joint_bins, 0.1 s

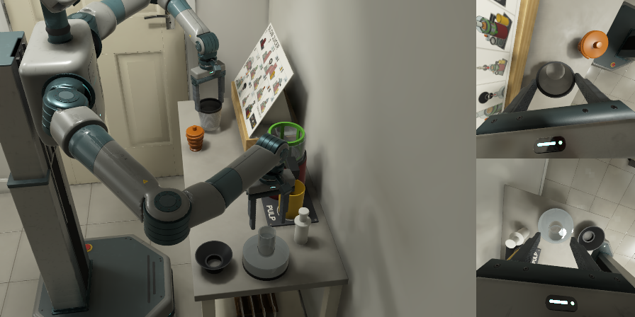R joints 76 59 -80 102 -97 90 -55, 587 -385 177, 0 0 -100, -99 -13 0, 78. L joints 95 59 -115 121 -99 71 0, 492 325 126, 0 0 -100, -89 -46 0, 99. Torso joints 741. Base. Camera 354 -1388 1242, 11 77 -63, 99 -14 0

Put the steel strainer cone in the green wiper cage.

127 128 128 128 128 127 128 155 133 120 130 125 135 131 131 177 129 128 128 128
